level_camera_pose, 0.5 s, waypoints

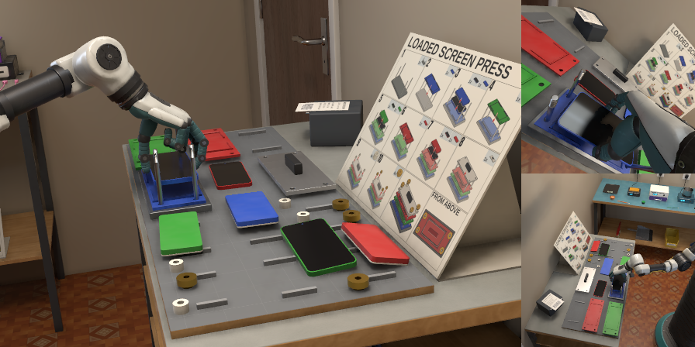R -185 397 1277, -1 100 0, 97 1 24, 71, tips 15 1 124, 24 87 125, 6 87 125, -10 43 56, -22 42 51. Base. Camera 1327, -2 32 95, 100 7 0
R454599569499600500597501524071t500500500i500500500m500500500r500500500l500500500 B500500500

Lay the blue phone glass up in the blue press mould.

R453605569499600499597501523057t501513501i499493500m500494500 B499500500
